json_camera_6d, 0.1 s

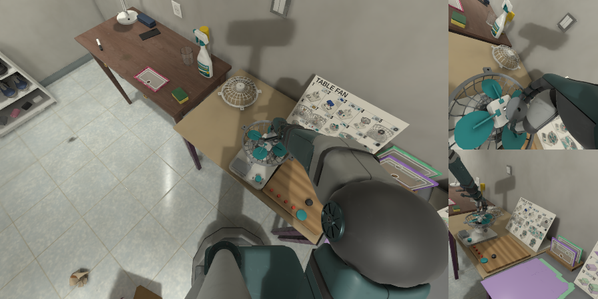R 206 -55 759, 2 41 91, 14 -90 40, 48, tips 15 12 124, 21 74 126, 4 75 125. Base. Head 90 65. Camera 884, 0 -42 -91
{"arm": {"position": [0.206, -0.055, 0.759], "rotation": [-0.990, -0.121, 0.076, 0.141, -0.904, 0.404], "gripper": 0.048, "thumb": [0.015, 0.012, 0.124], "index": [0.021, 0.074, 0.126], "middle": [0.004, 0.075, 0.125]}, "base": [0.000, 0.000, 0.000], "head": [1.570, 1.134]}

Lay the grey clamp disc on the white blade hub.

{"arm": {"position": [0.194, -0.055, 0.773], "rotation": [-0.993, -0.099, 0.067, 0.118, -0.910, 0.397], "gripper": 0.033, "thumb": [0.016, 0.022, 0.123], "index": [0.021, 0.067, 0.125], "middle": [0.005, 0.072, 0.124]}, "base": [0.000, 0.000, 0.000], "head": [1.569, 1.134]}
